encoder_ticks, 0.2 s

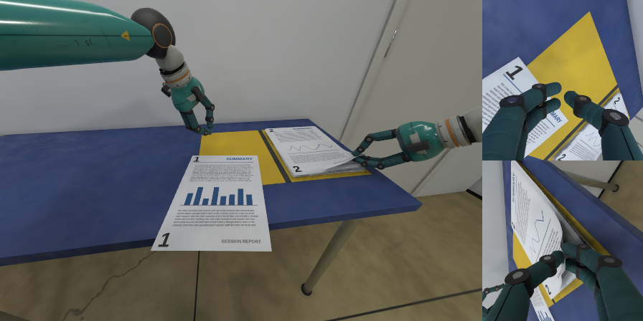R joints 52 73 -66 82 -51 21 -60, 571 -330 794, 55 50 -67, -48 -47 -74, 0, tips 0 -6 147, 12 7 147, -12 7 148. L joints 71 36 -52 70 -118 67 11, 645 101 844, 36 -24 -90, 77 -48 43, 3, tips 0 11 145, 12 -10 147, -12 -10 147. Torso joints 470. Base. Head 0 35. Camera 195 0 1037, 82 0 -57, 0 -100 0
2634,2875,1296,2979,1472,2292,1360,0,0,-6,147,12,7,147,-12,7,148,2861,2453,1454,2844,703,2806,2178,3,0,11,145,12,-10,147,-12,-10,147,470,0,0,2048,2048,2446

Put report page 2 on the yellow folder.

2634,2874,1297,2978,1472,2293,1359,8,0,-15,145,12,14,146,-12,14,147,2861,2453,1454,2844,703,2806,2178,3,0,11,145,12,-10,147,-12,-9,146,470,0,0,2048,2048,2446
